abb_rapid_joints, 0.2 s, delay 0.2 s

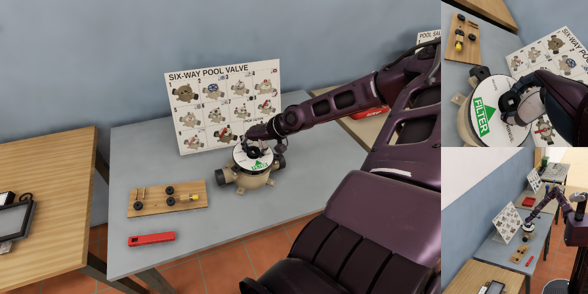R joints -28 107 -17 105 123 -6 -31, 401 -401 945, 0 0 -100, 94 33 0, 35, tips 13 14 104, 20 62 105, 6 61 105, -9 36 47, -18 36 43. Torso joints 742. Base. Camera 113 -52 1461, 53 -40 -75, -61 -79 0
MoveAbsJ [-27.7,107.2,-17.1,105.3,122.9,-6.2,-30.9], vmax, fine, tool0;
g_MoveTo 34.6;
Set_thumb [13.0,14.3,104.5];
Set_index [19.9,61.8,105.2];
Set_middle [5.9,61.2,104.6];
Set_ring [-8.6,35.8,46.8];
Set_little [-18.4,35.6,42.5];
Set_torso [742.2];
Set_base [0.0,0.0,0.0];

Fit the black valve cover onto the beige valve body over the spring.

MoveAbsJ [-30.1,107.1,-15.3,105.0,122.5,-5.6,-30.6], vmax, fine, tool0;
g_MoveTo 20.0;
Set_thumb [13.7,33.5,100.3];
Set_index [19.3,51.6,103.2];
Set_middle [5.8,52.3,101.4];
Set_ring [-8.9,35.3,46.6];
Set_little [-18.1,35.6,42.4];
Set_base [0.3,0.0,0.0];
